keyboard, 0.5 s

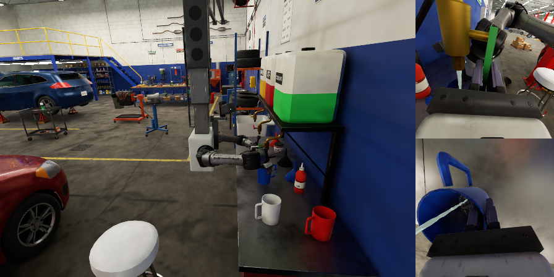R 432 778 1393, 38 91 16, 30 4 -95, 11. L 374 658 1471, 0 -14 -99, -100 3 0, 12. Camera 931, -1 34 94, 100 4 0

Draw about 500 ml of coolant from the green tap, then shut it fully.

R> x11 L> x12
